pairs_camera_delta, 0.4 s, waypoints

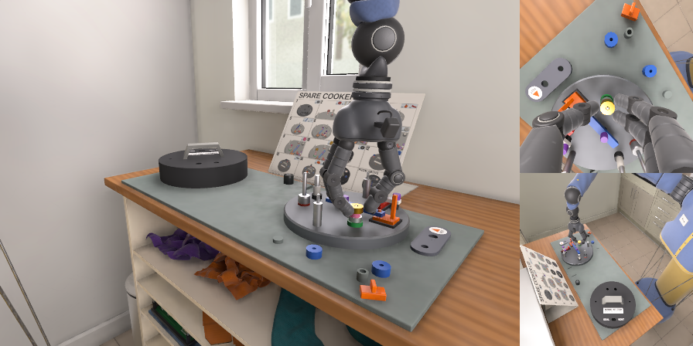R 173 51 566, -3 96 27, -100 -1 -6, 23, tips 0 -24 176, 15 22 178, -15 22 178. Base. Camera 278, -1 -96 -27

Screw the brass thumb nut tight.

position x=-1 y=-1 z=+2 rotation rx=+0.0 ry=-43.9 rz=-12.7 grip=+1 thumb thumb_x=+0 thumb_y=+1 thumb_z=+0 index index_x=+0 index_y=+0 index_z=+0 middle middle_x=+0 middle_y=+0 middle_z=+0 | base forward=+0 left=+0 turn_left=+0.0
